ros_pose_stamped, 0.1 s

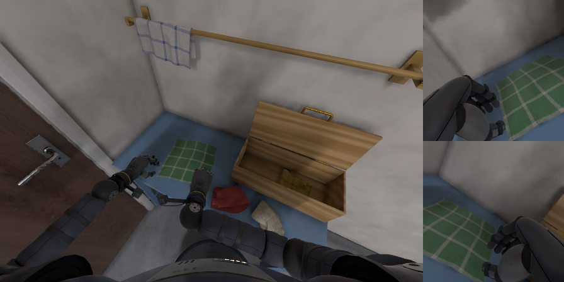R 415 58 81, 41 6 -91, 89 -24 39, 22, tips 15 28 124, 21 65 125, 4 65 125, -12 66 121, -28 68 109. L 466 254 80, 33 -25 -91, -89 24 -39, 22, tips 15 -29 124, 21 -66 125, 4 -66 125, -13 -65 121, -27 -68 110. Base. Head 0 52. Camera 124 0 720, 61 0 -79, 0 -100 0
right_pose: {position: {x: 0.4155, y: 0.0578, z: 0.0806}, orientation: {x: 0.766, y: 0.607, z: 0.184, w: 0.107}}
right_gripper: {position: 0.0223}
right_thumb: {thumb_x: 0.0148, thumb_y: 0.0281, thumb_z: 0.1244}
right_index: {index_x: 0.0211, index_y: 0.0654, index_z: 0.1254}
right_middle: {middle_x: 0.0037, middle_y: 0.0655, middle_z: 0.1253}
right_ring: {ring_x: -0.0124, ring_y: 0.0661, ring_z: 0.1212}
right_little: {little_x: -0.0277, little_y: 0.0679, little_z: 0.1093}
left_pose: {position: {x: 0.4661, y: 0.2536, z: 0.0805}, orientation: {x: -0.583, y: 0.784, z: -0.204, w: 0.058}}
left_gripper: {position: 0.0221}
left_thumb: {thumb_x: 0.0152, thumb_y: -0.0285, thumb_z: 0.1244}
left_index: {index_x: 0.0212, index_y: -0.0657, index_z: 0.1251}
left_middle: {middle_x: 0.0041, middle_y: -0.0657, middle_z: 0.1250}
left_ring: {ring_x: -0.0125, ring_y: -0.0654, ring_z: 0.1214}
left_little: {little_x: -0.0274, little_y: -0.0677, little_z: 0.1096}
base: {forward: 0.0000, left: 0.0000, turn_left: 0.000}
head: {pan: 0.000, tilt: 0.909}

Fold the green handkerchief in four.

right_pose: {position: {x: 0.4369, y: 0.0509, z: 0.0908}, orientation: {x: 0.777, y: 0.608, z: 0.144, w: 0.076}}
right_gripper: {position: 0.0225}
right_thumb: {thumb_x: 0.0149, thumb_y: 0.0276, thumb_z: 0.1244}
right_index: {index_x: 0.0211, index_y: 0.0653, index_z: 0.1254}
right_ring: {ring_x: -0.0123, ring_y: 0.0661, ring_z: 0.1211}
right_little: {little_x: -0.0270, little_y: 0.0683, little_z: 0.1095}
left_pose: {position: {x: 0.4879, y: 0.2453, z: 0.0908}, orientation: {x: -0.590, y: 0.790, z: -0.162, w: 0.036}}
left_gripper: {position: 0.0223}
left_thumb: {thumb_x: 0.0151, thumb_y: -0.0287, thumb_z: 0.1244}
left_index: {index_x: 0.0204, index_y: -0.0662, index_z: 0.1249}
left_middle: {middle_x: 0.0041, middle_y: -0.0655, middle_z: 0.1250}
left_ring: {ring_x: -0.0125, ring_y: -0.0655, ring_z: 0.1213}
left_little: {little_x: -0.0273, little_y: -0.0679, little_z: 0.1096}
